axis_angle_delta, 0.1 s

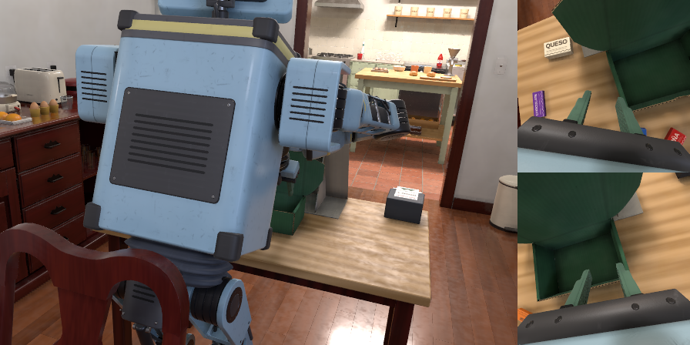R 361 -95 136, 53 0 -85, -2 -100 -2, 45. L 373 121 136, 49 0 -87, -44 -86 -25, 45. Base. Camera -888 -442 619, 90 31 -32, 34 -94 5

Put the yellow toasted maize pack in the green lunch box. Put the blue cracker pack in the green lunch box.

right position: -3.4 4.7 0.2; rotation: 0.13 0.84 -0.52 5.8
left position: -1.9 4.2 0.4; rotation: 0.36 0.29 -0.89 24.8
base: 0.0 0.0 0.0
